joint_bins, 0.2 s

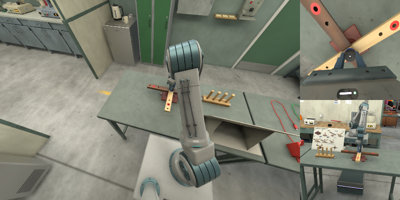R joints -35 41 -28 97 25 48 116, 579 141 106, 0 0 -100, -87 50 0, 33. Torso joints 586. Base. Camera -7 169 727, 55 15 -82, 27 -96 0

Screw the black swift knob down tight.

117 133 112 127 142 133 186 0 128 128 128 128
